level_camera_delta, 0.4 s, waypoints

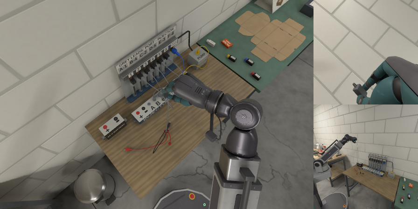R 26 517 278, -52 78 34, -66 -62 42, 0, tips 15 39 122, 16 63 122, 7 32 70, -8 28 64, -17 31 56. Base. Camera 1949, -2 90 43, 100 2 0

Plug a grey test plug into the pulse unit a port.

R500500500t500510497i501491498m500500500r500500499l501500501 B500500501
